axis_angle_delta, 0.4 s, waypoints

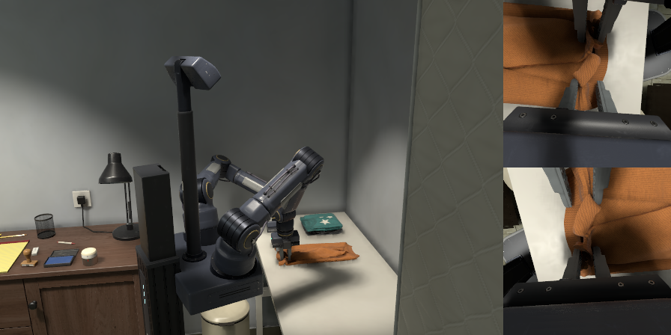R 386 60 778, 9 15 -98, 94 -34 4, 19. L 416 140 779, -13 -42 -90, -94 35 -2, 29. Base. Camera -498 -1456 1702, 42 86 -29, 90 -44 -3

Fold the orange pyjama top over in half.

right position: 0.3 -0.2 -0.4; rotation: 0.04 -0.23 0.97 0.1; gripper: 0.6
left position: 0.4 -0.1 -0.3; rotation: -0.27 -0.96 -0.07 0.6; gripper: 1.9
base: 0.0 0.0 0.0
